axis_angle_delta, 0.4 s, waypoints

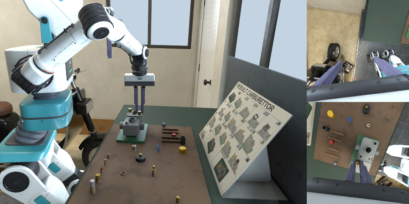R 447 -119 120, 1 0 -100, -99 12 -1, 14. L 336 414 318, 0 0 -100, 0 -100 0, 128. Base. Camera 293 -1062 455, 21 93 -29, 98 -22 2

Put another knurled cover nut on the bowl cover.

right position: 0.0 0.0 -0.1; rotation: -0.56 0.35 0.75 0.5; gripper: 2.9
left position: 0.0 0.0 0.0
base: 0.0 0.0 0.0
